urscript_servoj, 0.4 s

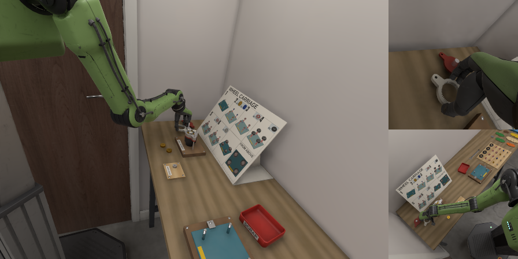R joints 16 8 75 -55 12, 581 -236 32, 0 0 -100, 98 -21 0, 51, tips 16 13 124, 24 79 125, 6 78 125, -10 43 56. Torso joints 883. Base. Camera -287 -607 533, 83 28 -47, 38 -92 12
servoj([0.2821, 0.1342, 1.3067, -0.9577, 0.2110])
rq_move(120)
set_thumb([0.016, 0.013, 0.124])
set_index([0.024, 0.079, 0.125])
set_middle([0.006, 0.078, 0.125])
set_ring([-0.010, 0.043, 0.056])
set_torso([0.883])
set_base([0.000, 0.000, 0.0000])

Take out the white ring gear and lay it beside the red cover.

servoj([0.2872, 0.1306, 1.2378, -0.8929, 0.2023])
rq_move(156)
set_thumb([0.016, 0.014, 0.124])
set_index([0.024, 0.078, 0.125])
set_middle([0.006, 0.077, 0.125])
set_base([0.000, 0.000, -0.0005])
